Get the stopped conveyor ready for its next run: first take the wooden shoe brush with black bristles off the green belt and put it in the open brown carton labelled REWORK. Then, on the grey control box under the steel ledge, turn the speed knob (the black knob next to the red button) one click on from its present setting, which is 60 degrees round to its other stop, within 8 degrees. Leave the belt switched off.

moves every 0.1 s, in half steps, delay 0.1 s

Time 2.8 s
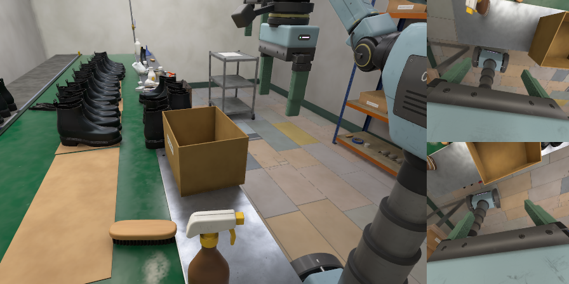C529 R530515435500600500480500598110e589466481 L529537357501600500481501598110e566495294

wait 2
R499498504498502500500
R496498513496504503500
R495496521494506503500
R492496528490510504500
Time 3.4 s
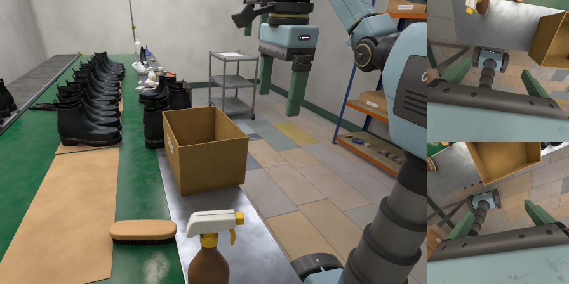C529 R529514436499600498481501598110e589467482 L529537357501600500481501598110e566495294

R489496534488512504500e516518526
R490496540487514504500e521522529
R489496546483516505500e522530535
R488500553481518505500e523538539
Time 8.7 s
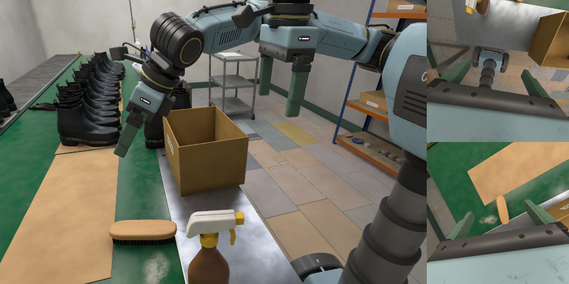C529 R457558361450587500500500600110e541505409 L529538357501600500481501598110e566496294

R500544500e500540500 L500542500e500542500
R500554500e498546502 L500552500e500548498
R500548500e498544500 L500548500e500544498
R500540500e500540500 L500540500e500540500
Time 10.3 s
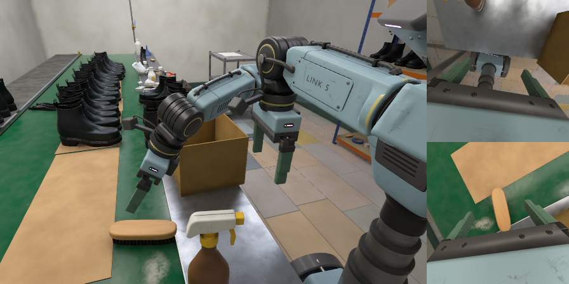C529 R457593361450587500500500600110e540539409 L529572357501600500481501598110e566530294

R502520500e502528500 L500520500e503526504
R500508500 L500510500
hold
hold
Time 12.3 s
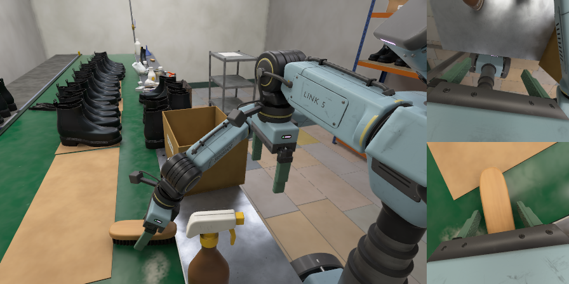C529 R455626360450586499498500600072e539562407 L529577357501600500481501598110e566535294

R500500500500500500460
R500500500500500500490
R500500500500500500490
R500500500500500500490
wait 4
R500478500
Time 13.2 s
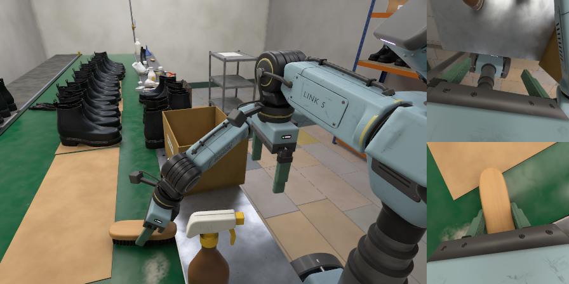C529 R455626360450586499498500600053e539562407 L529577357501600500481501598110e566535294

R500452500
R500424500500504500500
R502408502500510500500
R505396503500516500500
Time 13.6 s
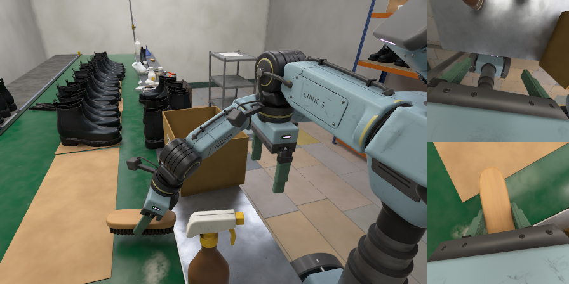C529 R455614360450586500500500600053e539556408 L529577357501600500481501598110e566535294

R509394507500522500500
R510390511500526500500
R511394516500528500500
R515400532500530500500e516448487
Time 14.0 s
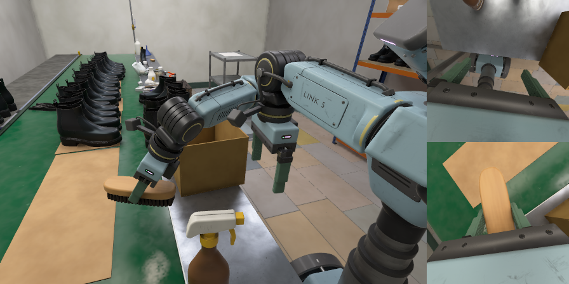C529 R457590362450586508517500599053e541546406 L529577357501600500481501598110e566535294

R519410552502532500500e516442512
R523424575500532500500
R527448591500530500500
R527472601500526500500
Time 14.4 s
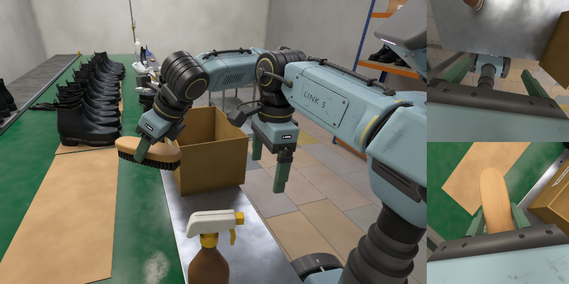C529 R462572375454586520540500592053e544533410 L529577357501600500481500598110e566535294

R528488605500524500500
R528500609500522498500e510468598
R528506609500520498500e515474593
R528508607500520500500e519482588
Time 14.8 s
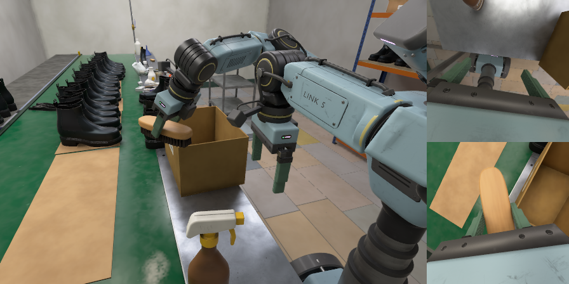C529 R468570399458587528556500583053e545524431 L529577357501600500481501598110e566535294

R528508605502518500500e517498588
R528506607502518500500e517508590
R528506609500520500500
R530506607500520500500
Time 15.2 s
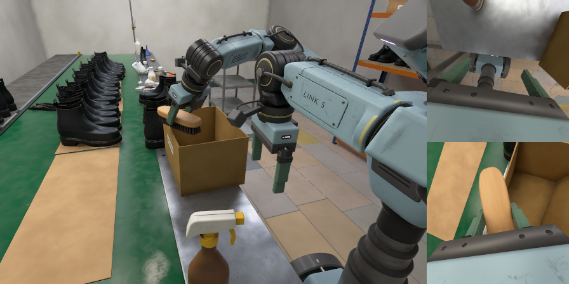C529 R475572422462586534567500574053e550523452 L529577357501600500481501598110e566535294

R530506605500520498500e525520577
R527504599500520498500e524524569
R523506591502518500500e528518560
R519504568502512500500
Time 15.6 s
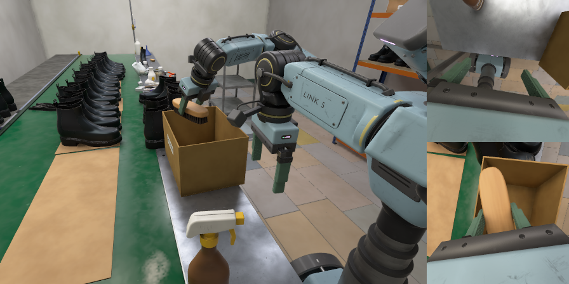C529 R481573445468587538577500564053e556526469 L529577357501600500481501598110e566535294

R513502544500508500500
R506500521
hold
hold
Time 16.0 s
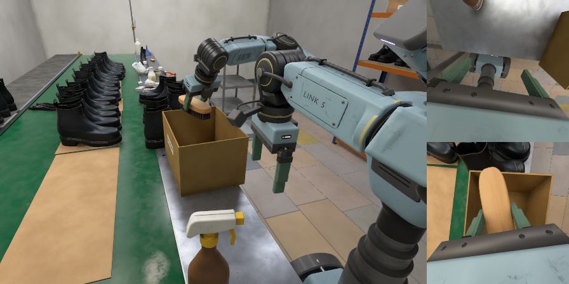C529 R484574453470587540580500560053e560528476 L529577357501600500481501598110e566535294

hold
R500500500
R500502500
R500518500
R500536500
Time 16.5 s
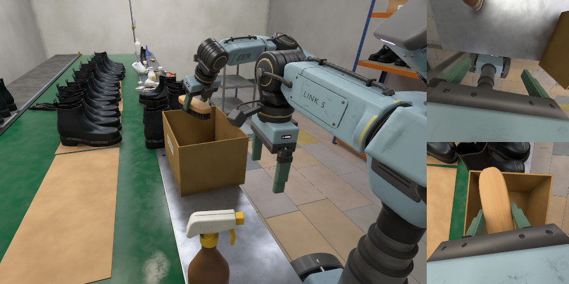C529 R484574453470587540580500560053e560528476 L529577357501600500481501598110e566535294

R500558500
R500574500e488538510
R500584500
R500586500500500500500
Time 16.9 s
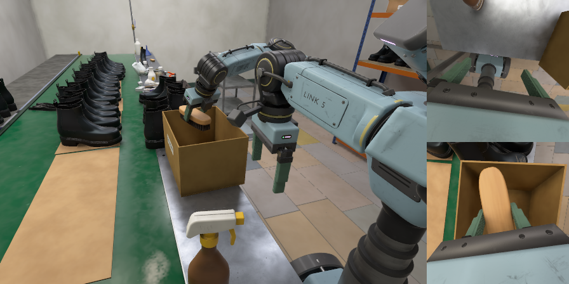C529 R484586453470586540580500560053e558534478 L529577357501600500481501598110e566535294

R500586500
R500584500e488546504
R500584502
R502584502
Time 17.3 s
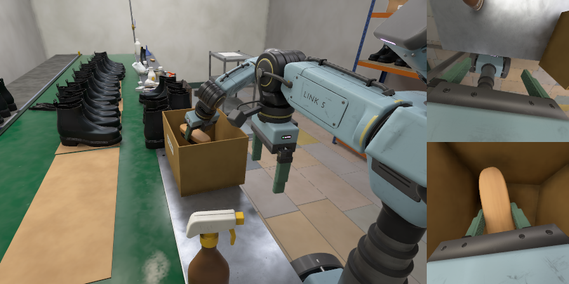C529 R483605453470586541581500559053e555543479 L529577357501600500481501598110e566535294

R500568498
R500554498
R500538500
R502524500
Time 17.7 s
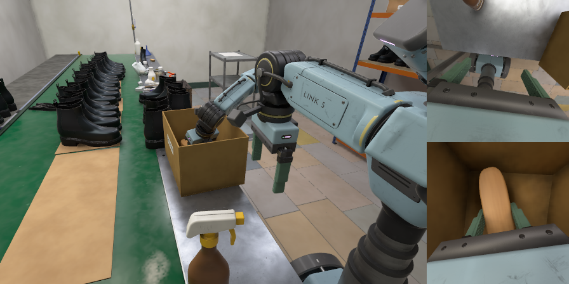C529 R484621453470586541581500559053e553550478 L529577357501600500481501598110e566535294

R502510500
R500502500
hold
R500500500
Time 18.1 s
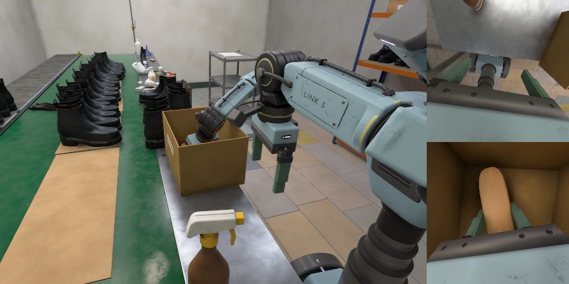C529 R484624453470587540581500559053e552552478 L529577357501600500481501598110e566535294

L500502502
R500502500 L506510509499504506500
R500502500500500500523 L511522518500508512494
L515536528501514520500
R500500500 L516548536502518526495
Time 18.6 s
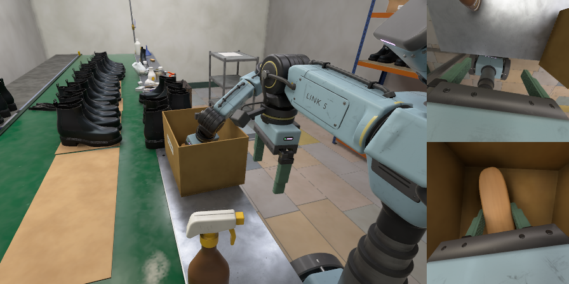C529 R484624453470587540581500559054e552552478 L530579359496600499483500599104e566536294

R500482500 L516552538505518528500
R500460500 L516552538509520529496
R500438500e509470505 L516552536511520529500
R500420500e511462504 L516554534513520528495
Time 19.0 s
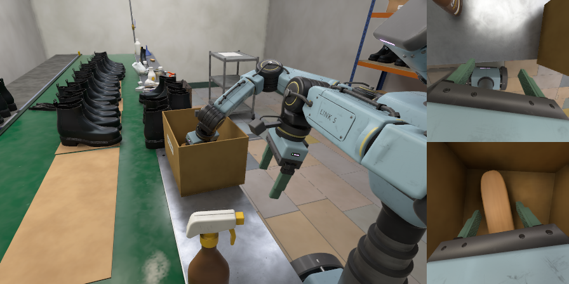C529 R484620454470587540580500559076e553551478 L534590367476597505498494600095e565539292

R500408500 L516556536515520528500
R500406500 L520556535516520526494
R500404500 L522556537517518528500
R500404500500502500523e509462494 L524558536517516528493e492546501
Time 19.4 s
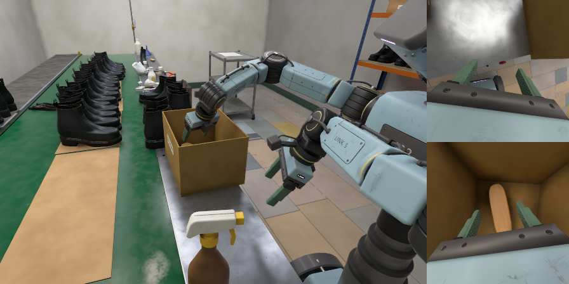C529 R484601453470587540580500560076e556543479 L538603375458588520515485598084e564547290

R500410500e509462490 L529564538519514527500e489558510
R500422498502500500533 L533566537519508529492
R498440498 L532568533515500532500
R500460500500500500500 L527566528513490532494
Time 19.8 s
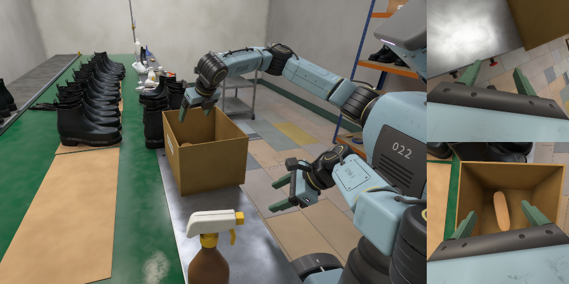C529 R484581453470586541581500559104e558535478 L544617383443574536529477593069e562560292

R500482502 L522560521509482531500e496586560
L516554512505478528495e501572567
L509546503500474526500
L504540497498472525497
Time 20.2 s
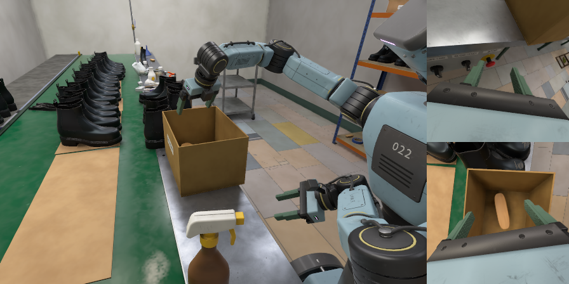C529 R484576453470586540581500559109e558534477 L549631387424556533523477594058e561579304

L503538493496472523500
L500536490496472523496e524564549
L500534488494472523500e534576535
L500532486492472524496e543582527
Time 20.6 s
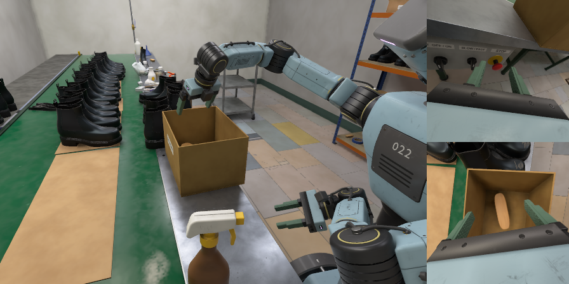C529 R484576453470586541581500559109e558534477 L550640386410541514506481598051e565593317

L500532486490474524500e552586518
L497532484488474524497e573602502
L499534482486476525500e583602500
L500538478484476523497e576578508
